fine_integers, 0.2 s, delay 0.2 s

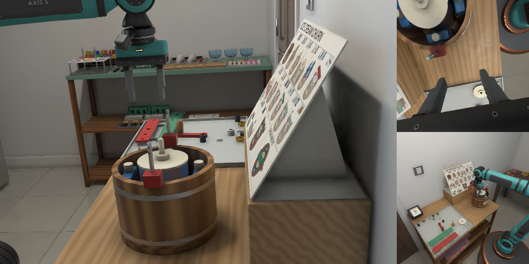R 452 220 1057, 1 0 -100, -96 -29 -1, 58. Camera 930 -628 1284, -37 87 -32, 93 37 -7
45185,21980,105664,-25212,18704,-111,5774

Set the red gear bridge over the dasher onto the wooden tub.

38579,33104,101909,-25176,18659,36,5774
